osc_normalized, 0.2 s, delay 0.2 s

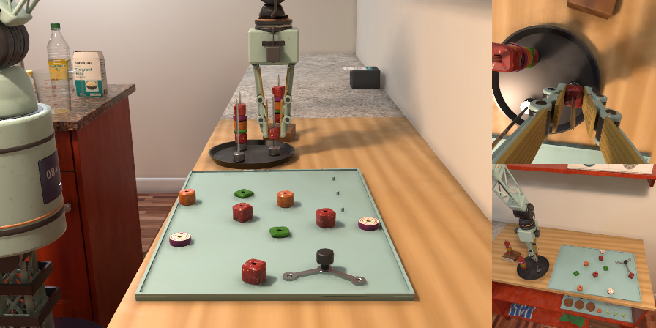R 720 5 959, -1 0 -100, 100 0 -1, 29. Base. Camera 744 -1412 1308, -7 95 -30, 100 6 -3

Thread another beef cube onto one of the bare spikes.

[0.000, -0.001, -0.023, -0.005, 0.001, 0.000, 0.48, 0.000, 0.000, 0.000]
